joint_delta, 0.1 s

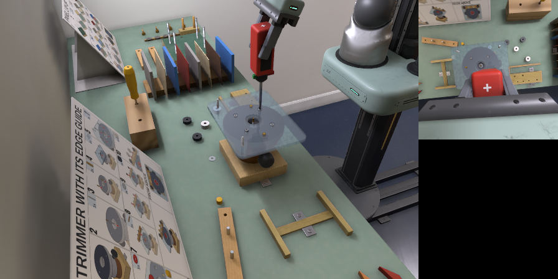R joints -36 10 -10 102 -11 50 33, 524 199 310, 35 -2 -94, -3 -100 1, 42. Torso joints 525. Base. Camera 836 805 641, -22 -72 -66, -94 33 -5

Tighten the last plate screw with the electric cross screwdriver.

R495542505408508539511490 T502 B500500500
